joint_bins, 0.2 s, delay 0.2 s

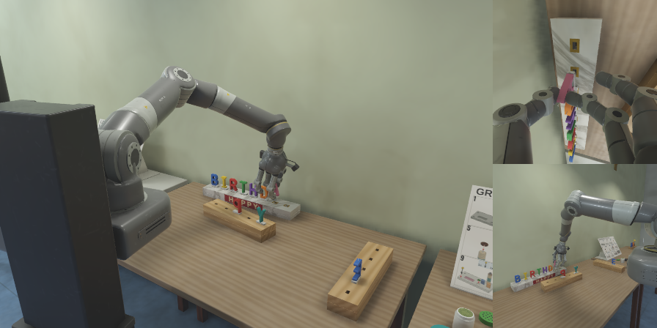R joints -15 70 -52 76 -83 -69 -24, 774 -126 117, 27 15 -95, -94 24 -23, 6, tips 0 -33 177, 30 39 178, 0 -4 169, -30 38 178. Torso joints 853. Camera -528 -602 680, 86 39 -32, 41 -91 -2

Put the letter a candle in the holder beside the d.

128 128 128 127 127 128 129 0 128 128 128 128 128 128 128 128 128 128 128 128 128
